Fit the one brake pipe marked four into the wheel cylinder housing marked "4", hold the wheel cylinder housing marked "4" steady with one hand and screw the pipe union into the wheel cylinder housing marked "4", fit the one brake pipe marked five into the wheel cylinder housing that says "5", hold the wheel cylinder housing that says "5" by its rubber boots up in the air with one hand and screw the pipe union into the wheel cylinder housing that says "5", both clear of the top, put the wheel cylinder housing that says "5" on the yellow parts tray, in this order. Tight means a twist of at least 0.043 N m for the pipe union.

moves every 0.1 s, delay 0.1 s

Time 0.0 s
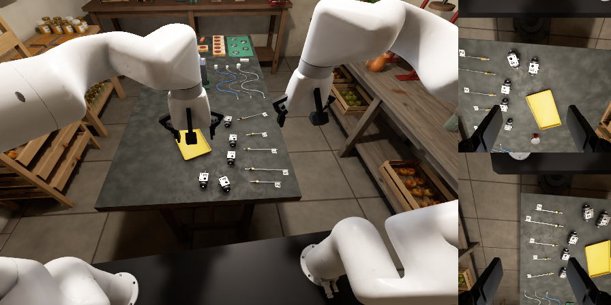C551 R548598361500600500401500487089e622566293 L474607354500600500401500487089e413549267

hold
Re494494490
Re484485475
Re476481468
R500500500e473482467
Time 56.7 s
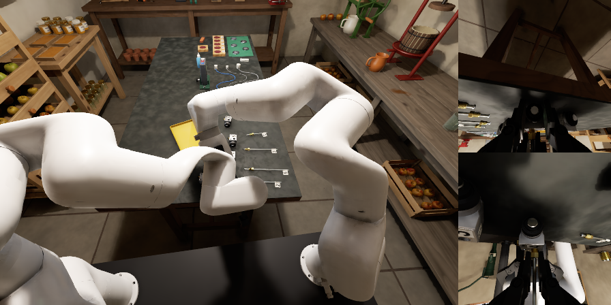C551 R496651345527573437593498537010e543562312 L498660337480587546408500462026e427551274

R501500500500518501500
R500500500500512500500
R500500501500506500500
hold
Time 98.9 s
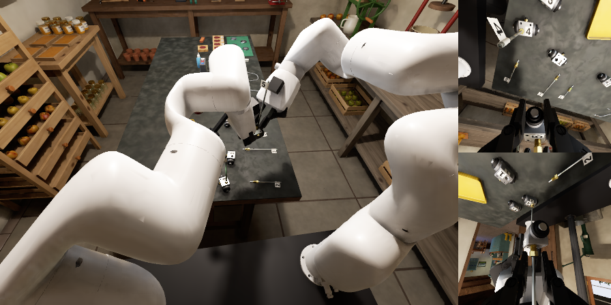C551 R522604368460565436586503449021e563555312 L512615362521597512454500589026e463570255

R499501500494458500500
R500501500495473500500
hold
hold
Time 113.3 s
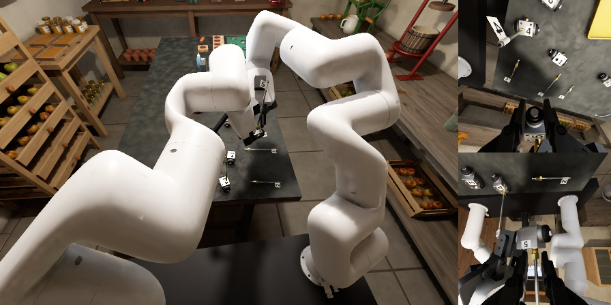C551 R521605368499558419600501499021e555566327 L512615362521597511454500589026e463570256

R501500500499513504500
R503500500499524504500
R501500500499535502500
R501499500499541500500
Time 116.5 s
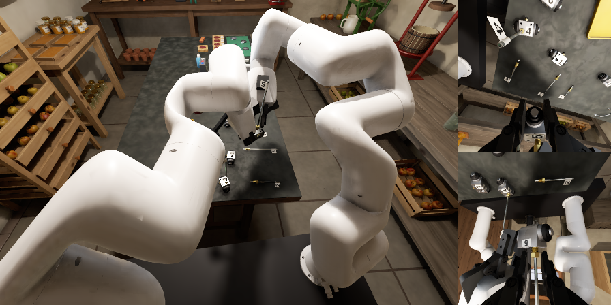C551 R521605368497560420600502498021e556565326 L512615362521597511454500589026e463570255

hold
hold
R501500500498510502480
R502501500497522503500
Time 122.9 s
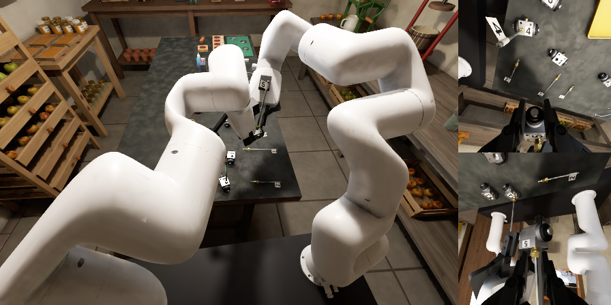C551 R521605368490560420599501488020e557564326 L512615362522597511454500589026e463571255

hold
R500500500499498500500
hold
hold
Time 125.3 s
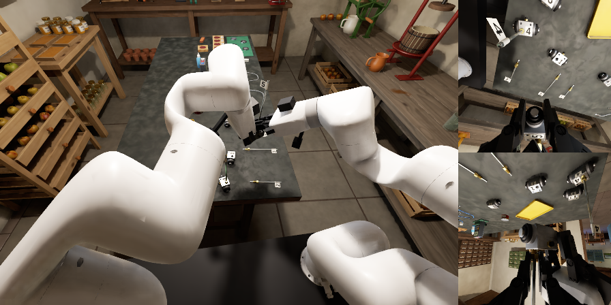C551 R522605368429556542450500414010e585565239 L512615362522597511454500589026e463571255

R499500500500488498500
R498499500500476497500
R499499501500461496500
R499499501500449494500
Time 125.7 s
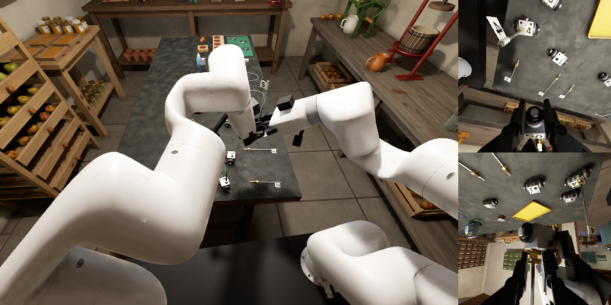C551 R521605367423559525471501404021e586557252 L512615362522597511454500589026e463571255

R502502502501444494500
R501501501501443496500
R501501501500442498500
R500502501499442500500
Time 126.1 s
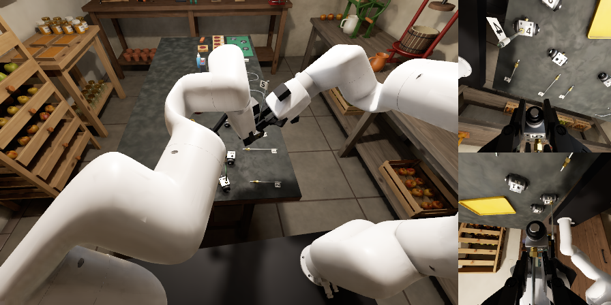C551 R521605368432565465549504413021e576549291 L512615362522597511454500589026e463571255

R499501500497441501500
R499501500495444501500
R498501500494453500500
R500501500495465500500
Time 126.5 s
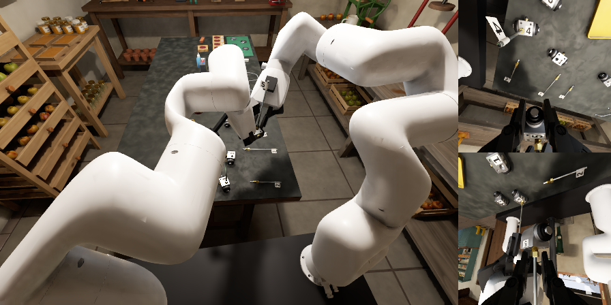C551 R521605368479563425597503475021e560560321 L512615362522597511454500589026e463571255

R501500500497481500500
hold
hold
hold
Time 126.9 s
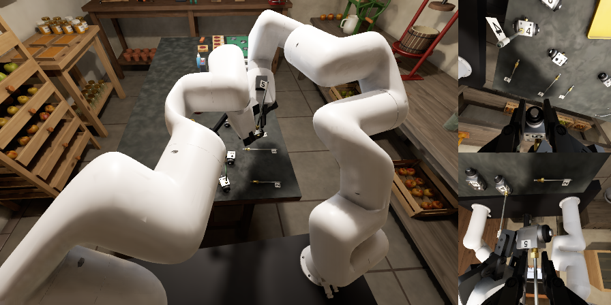C551 R522605368497560420600503498021e557565326 L512615362522597511454500589026e463571255

R500501501499496502500
R501501501499494503480
R500502501499496502500
hold
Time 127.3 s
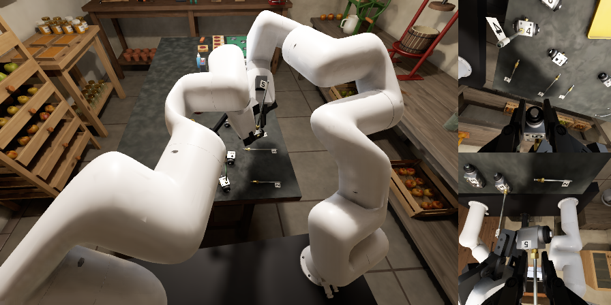C551 R522606368499559419600505503016e556566327 L512615362522597511454500589026e463571255

R500500500
R500500500500501500500
R500500500500507500500
R500500500499514500500
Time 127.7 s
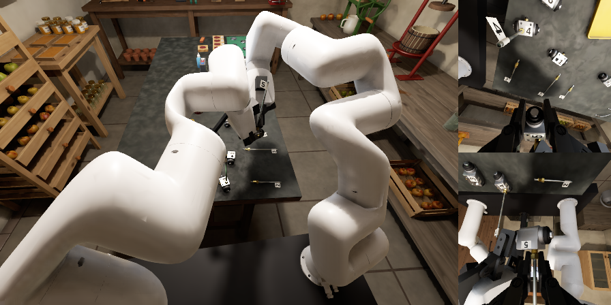C551 R522605368498559419600505502010e557565327 L512615362522597511454500589026e463571255

R501500500499522500500
R500500500498528500500
R501499499498532499500
R500499500499533499500
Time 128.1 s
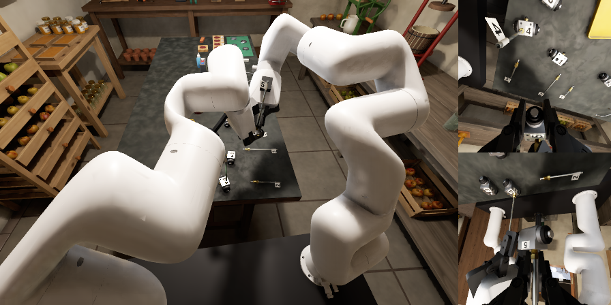C551 R522606368471557423594505467010e564558317 L512615362522597511454500589026e463571255

R500499499499532499500
R500500499499532499500
R500500499499532499500
R500499499499532499500
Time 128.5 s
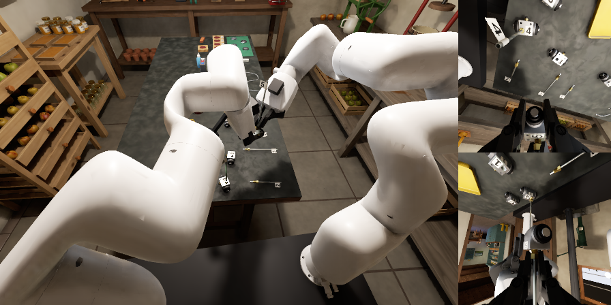C551 R522605368439556444569503427010e573550299 L512615362523597511454501589026e463571255

R500499499499532499500
R500500499499531499500
R499500499499532499500
R499500499499532499500
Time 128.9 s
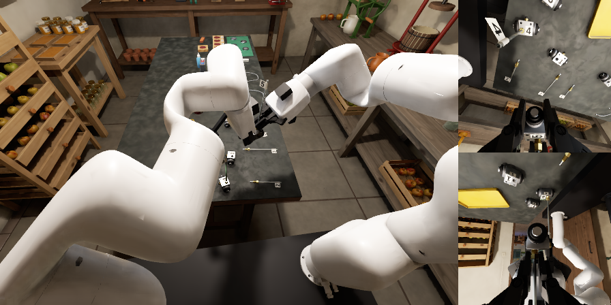C551 R522605368421556477528501404010e583550276 L512615362522597511454501589026e463571256

R499499499499532499500
R499499499499531499500
R499499499499528499500
R499500499500525499500
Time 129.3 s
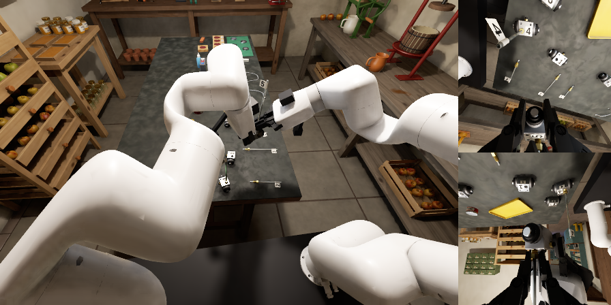C551 R522605368419557514482499402010e586557253 L512615362522597511454501589026e463571256

R499500499500518499500
R499500499500510499500
R499500500500505499500
hold
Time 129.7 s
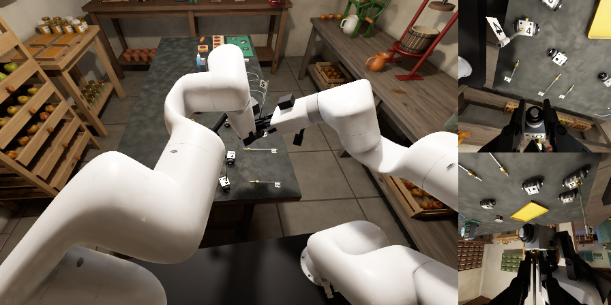C551 R522605368425558532460498408010e585561244 L512615362522597511454500589026e463571255

hold
R499499500501499500510
hold
hold
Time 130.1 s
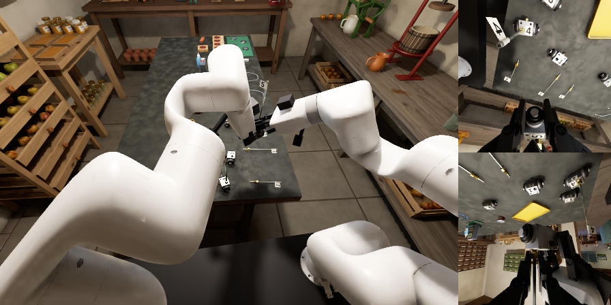C551 R522605368425558532460499409015e585561244 L512615362522597511454500589026e463571255

R500500500
R500500500500499500500
R501501500500491503500
R501501501500480505500
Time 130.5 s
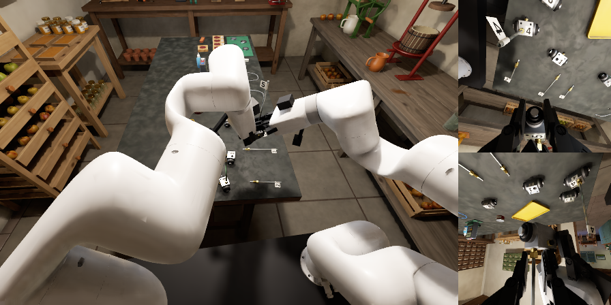C551 R521605368424558531462499408020e586560246 L512615362522597511454500589026e463571255

R501501501501468504500
R500499501502459501500
R501500501502455500500
R501501501502455500500
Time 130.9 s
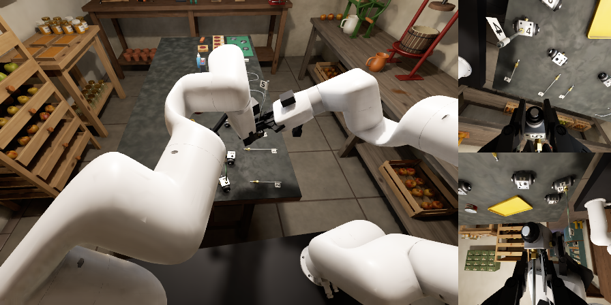C551 R522605368416554493509501400020e584550273 L512615362522597511454500589026e463571255

R501502501501462500500
R500501501500472500500
R500500500500484501500
R500500499499494501480
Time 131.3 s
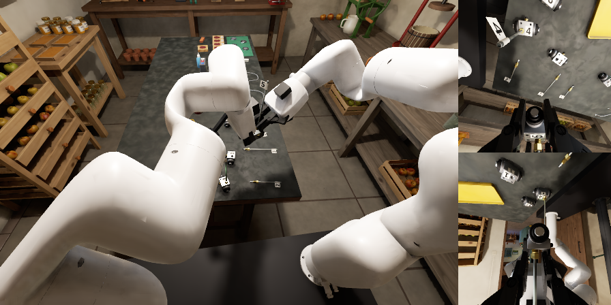C551 R522605368429555456554503416020e576550294 L512615362522597511454500589026e463571255

hold
hold
R500500500500500500500
hold
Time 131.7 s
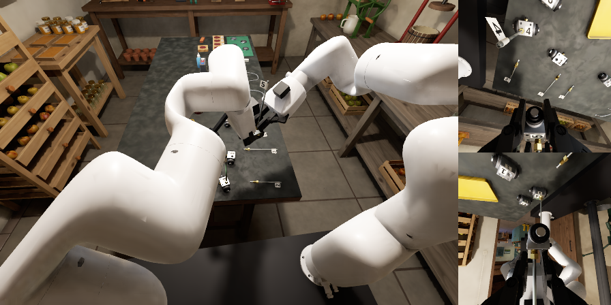C551 R522605368430554454556502417015e575550295 L512615362522597511454500589026e463571255

hold
R500500500500501500500
R500500500500506500500
R500500500500513499500
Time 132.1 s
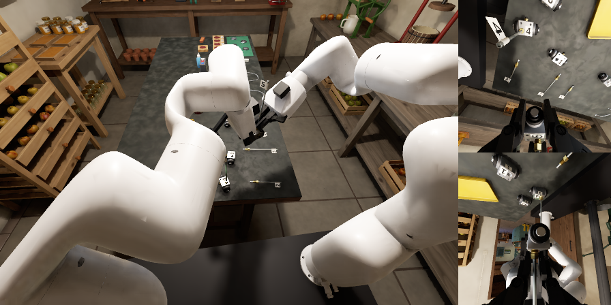C551 R522606368429554455555502416010e576549293 L512615362522597511454500589026e463571255

R500499499500521499500
R500499499499527499500
R500499499499530499500
R500500499499531499500
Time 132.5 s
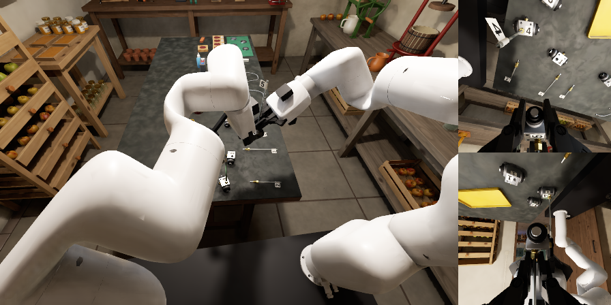C551 R522605368419555480525501403010e584550274 L512615362522597511454501589026e463570255

R500500499500530499500
R499500499500530499500
R499499499500527499500
R499499499500524499500
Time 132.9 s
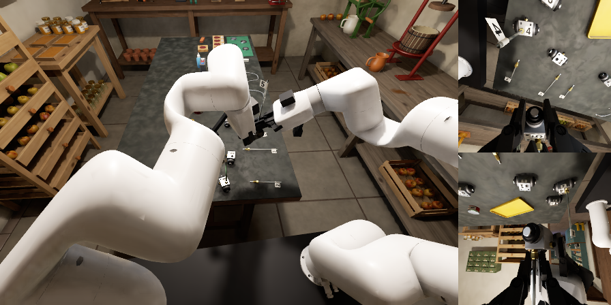C551 R522605368419556516481500402010e588557252 L512615362522597511455500589026e463571256

R499499499500517500500
R499500499500511500500
hold
R499500499500502500500
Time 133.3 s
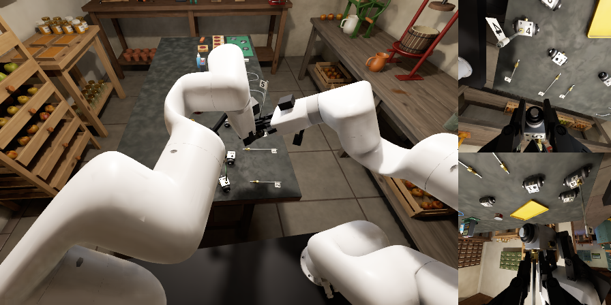C551 R522605368424557533461500408011e587561244 L512615362522597511455500589026e463571255

hold
R499499500
R499499500500501500510
R499499500500501500509
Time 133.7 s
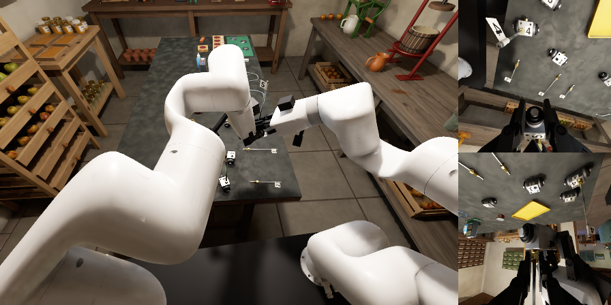C551 R522605368425557533460500408011e587562244 L512615362522597511455500589026e463571255

hold
hold
R501500499
R505499498
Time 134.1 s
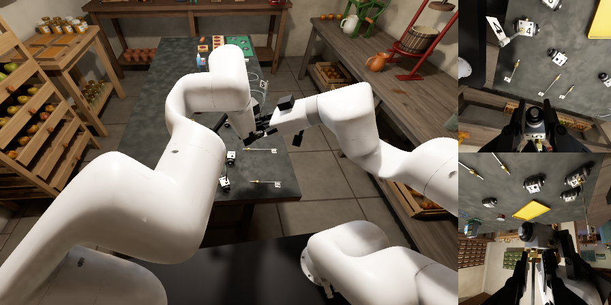C551 R522605367425557534459500409020e587562244 L512615362522597511454500589026e463571255

R512497495
R522493490
R532490486
R536487485 L497501502
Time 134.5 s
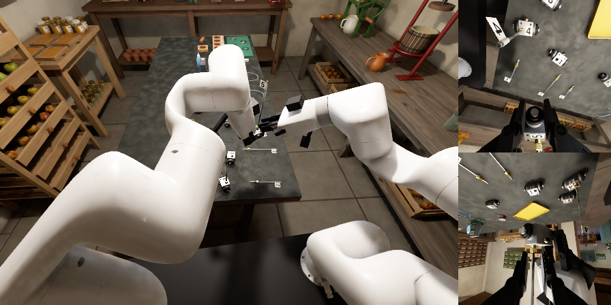C551 R530602364425556534459500409020e586567237 L512615362522597511454500589026e463571255

R534487485 L493504504
R526489489 L485508509
R516493493 L479510513
R507497497 L470514518
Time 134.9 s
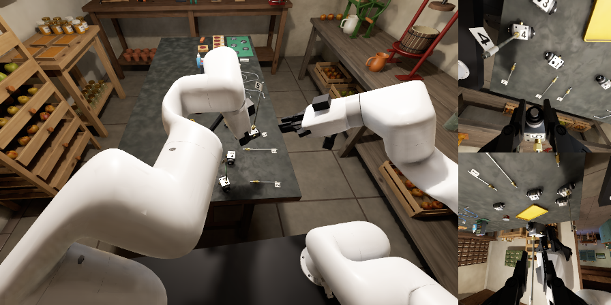C551 R541598359425557534459500409020e585572231 L506618365521597511454500589026e463570257

L467516520
R500500500 L466517521
L465516521
L466515520500500499500
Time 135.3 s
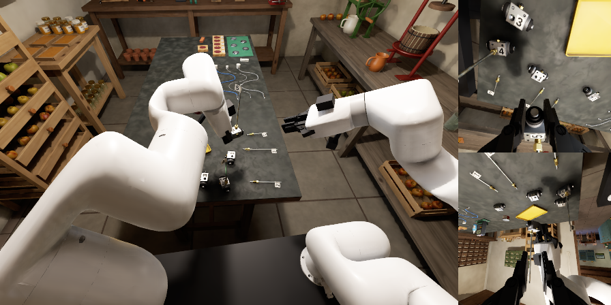C551 R542598358425557534459500409020e585572231 L492625374522597511454500589026e462569262

L466516520e500501517
L465516521
L466516521
L465517521
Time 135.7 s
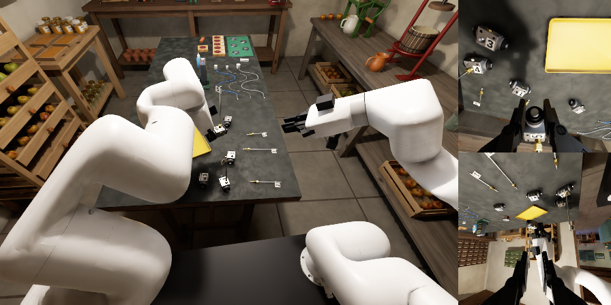C551 R542598358425557534459500409020e585572231 L477633383522597510455501589026e462569270

L466516520500500499500
L466518520
L466517521500499499500
L467519520
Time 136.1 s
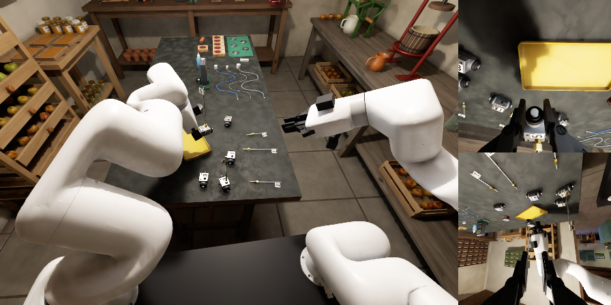C551 R542598358425557534459500409020e585572231 L463641392523597509454502589026e460570280

L468520519500500500500
L473521516e499509522
L480519512
L489516507
